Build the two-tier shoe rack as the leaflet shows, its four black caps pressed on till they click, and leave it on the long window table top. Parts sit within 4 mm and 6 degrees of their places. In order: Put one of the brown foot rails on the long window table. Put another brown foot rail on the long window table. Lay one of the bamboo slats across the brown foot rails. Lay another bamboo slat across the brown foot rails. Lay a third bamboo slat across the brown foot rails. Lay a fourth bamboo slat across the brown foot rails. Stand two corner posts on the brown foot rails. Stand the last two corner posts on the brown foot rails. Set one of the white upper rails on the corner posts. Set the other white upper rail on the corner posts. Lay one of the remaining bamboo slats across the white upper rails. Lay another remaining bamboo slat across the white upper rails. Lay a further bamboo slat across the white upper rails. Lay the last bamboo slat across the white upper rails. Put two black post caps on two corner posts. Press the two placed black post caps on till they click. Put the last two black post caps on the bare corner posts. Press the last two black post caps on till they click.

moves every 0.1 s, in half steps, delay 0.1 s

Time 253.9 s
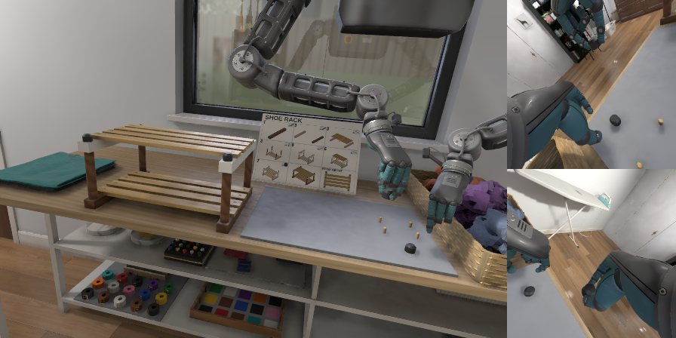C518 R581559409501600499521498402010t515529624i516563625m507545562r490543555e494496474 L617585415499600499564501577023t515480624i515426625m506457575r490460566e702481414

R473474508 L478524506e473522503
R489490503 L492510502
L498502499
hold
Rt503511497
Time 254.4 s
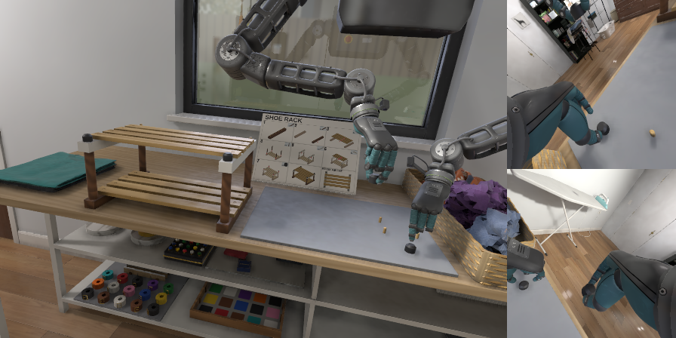C518 R574553411501600499521499402010t515529624i516563625m507545562r490543555e486492476 L610591416499600499564502577023t515480624i515426625m506457575r490460566e695487414

L500510500
L502532501502498501500
L502546501
L500546500
L500534500
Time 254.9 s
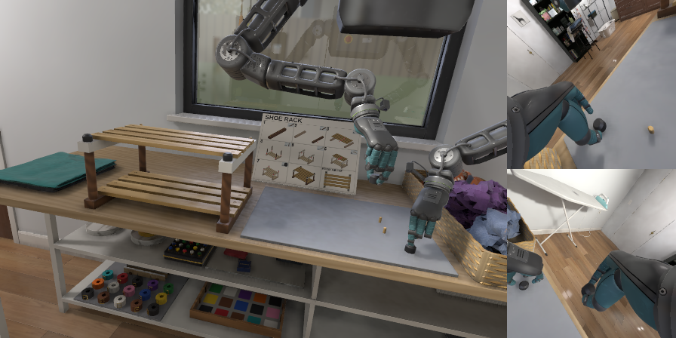C518 R574553411501600499521499402010t517529624i516563625m507545562r490543555e486492476 L610597417499600500563501577023t515480624i515426625m506457575r490460566e693489416

hold
L500504500
hold
L500500500
Lt500495500i500504500
hold
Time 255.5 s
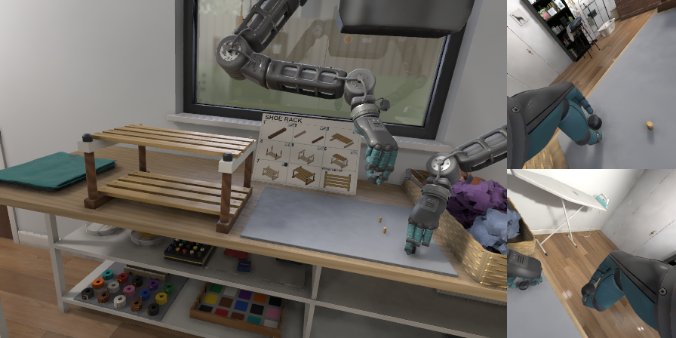C518 R574553411501600499521499402010t517529624i516563625m507545562r490543555e486492476 L610601417499600499563501577023t515480624i515426625m506457575r490460566e691491417

Lt500495500
Rt500511497 Lt500496500i500504500
Lt500496500
Lt500496500i500504500
Lt500496500i500504500
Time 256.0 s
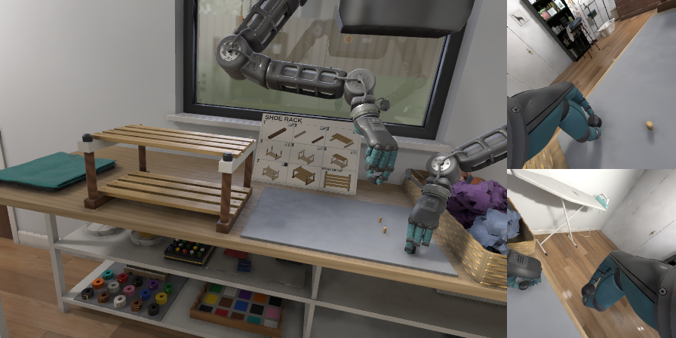C518 R574553411501600499521499402010t516529624i516563625m507545562r490543555e486492476 L610601417499600499563501577013t515473624i515432625m506457575r490460566e691491417

Lt500498500i500501500
Lt500497499i500503499m500500499
Lt501492498i501507498m500500497r500499498
Lt501489497i501511497r500500497
Lm500500497r500500497
Lm500500497r500500497
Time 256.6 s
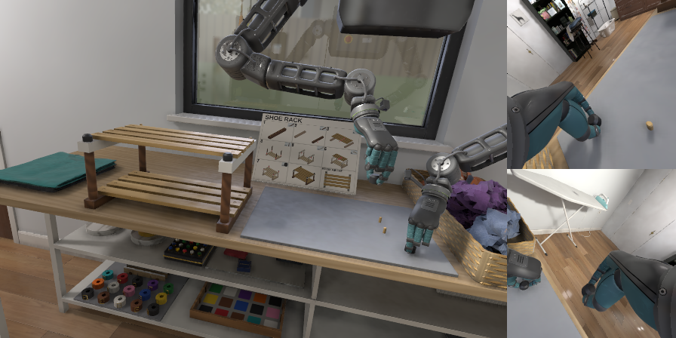C518 R574553411501600499521499402010t516529624i516563625m507545562r490543555e486492476 L610601417499600499563501577010t515470624i515434625m506457572r490459564e691491417

Lt500490497m500500497r500500497
Lm500500497r500500497
Lm500500497r500499497
hold
Lm500500497r500499497
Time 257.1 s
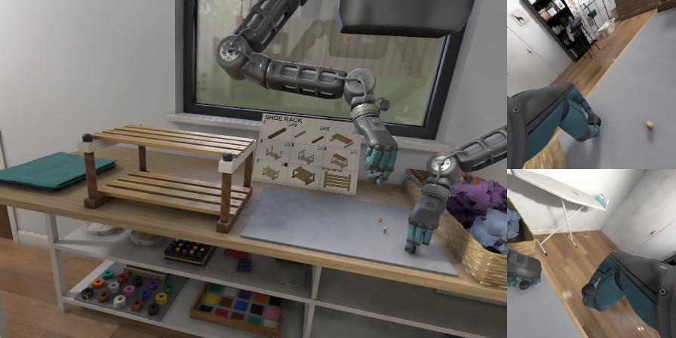C518 R574553411501600499521499402010t516529624i516563625m507545562r490543555e486492476 L610601417499600499563501577009t515470624i515434625m507456567r490459559e691491417

R494490506500498500500 L499492502500502500500e500494491
R484474521500496500500 L500476504
R461470538500490500500 L500462516500506500500m500499498r500499499
R433482555502484501500 L500452534500510500500
R410492560502478501500 L497448551500516500500
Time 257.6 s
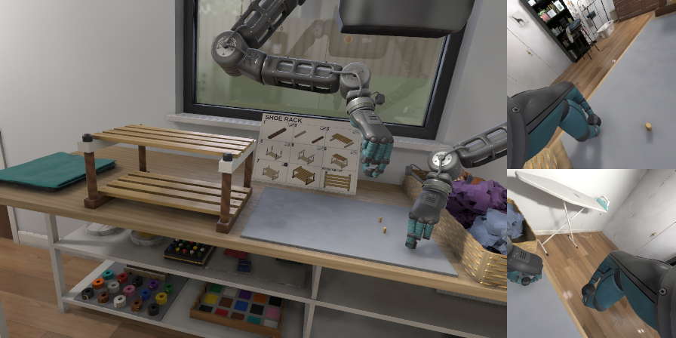C518 R571549415501600499524498403010t516529624i516563625m507545562r490543555e482488479 L611597418499600499565501576009t515470624i515434625m507456564r490458556e693489416

R399494559500476500500 L495446559500520500500e520482493
R397494558501476498500 L498446563500520500500e517484494
R401494564501476498500 L498444563500520500500e516486495
R408494572500478500500 L498444563500520500500
R414494581500478500500 L498444563500520500500
